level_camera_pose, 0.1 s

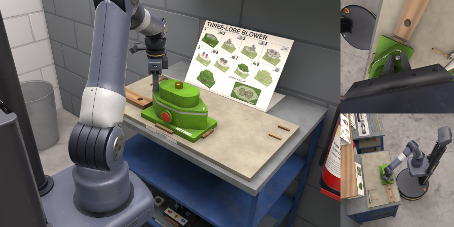R -52 558 1096, -1 100 0, 1 0 100, 21. Base. Camera 685, 0 53 85, 100 0 0
R487639524499600500501500600021 B500500500

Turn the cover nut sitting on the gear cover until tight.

R487639524499600501453499588021
